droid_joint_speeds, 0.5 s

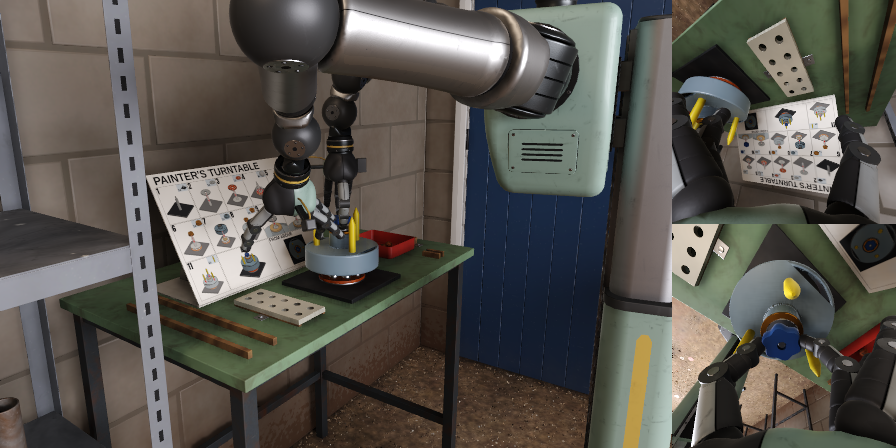R joints 120 16 -126 110 -56 18 -122, 480 -78 157, 0 -1 -100, 54 -84 0, 36, tips 0 -30 145, 23 101 130, 0 24 147, -23 98 133. L joints 108 64 -117 133 -47 -11 22, 482 171 168, 36 -39 -85, 67 74 -5, 124, tips 0 72 145, 23 -102 129, 0 -70 146, -23 -102 129. Torso joints 759. Base. Camera -15 979 425, 42 -87 -24, -90 -43 -1

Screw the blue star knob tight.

[-0.18, 0.12, 0.24, -0.02, -0.26, -0.10, 2.02, 0.85, 0.000, 0.029, -0.013, 0.000, -0.019, 0.014, 0.000, -0.038, -0.024, 0.000, -0.022, 0.017, 0.00, 0.00, 0.00, 0.00, 0.00, 0.00, 0.00, 0.01, 0.000, 0.000, 0.000, 0.000, 0.000, 0.000, 0.000, 0.000, 0.000, 0.000, 0.000, 0.000, -0.001, 0.000, 0.000, 0.000]
